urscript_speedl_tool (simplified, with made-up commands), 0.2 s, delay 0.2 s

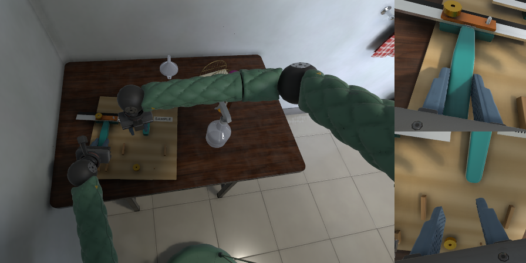R -134 806 422, 0 100 1, 93 0 37, 41. L -286 877 396, 0 58 82, 100 0 0, 28. Base. Camera 906, 11 88 47, 99 -12 0

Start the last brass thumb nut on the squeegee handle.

right: speedl(in_tool([-0.146, -0.164, 0.057, -0.04, 0.00, -1.30]), a=5)
right: rq_move(160)
left: speedl(in_tool([0.000, 0.000, 0.000, 0.00, 0.00, 0.00]), a=5)
left: rq_move(255)
set_base([0.000, 0.000, 0.00])
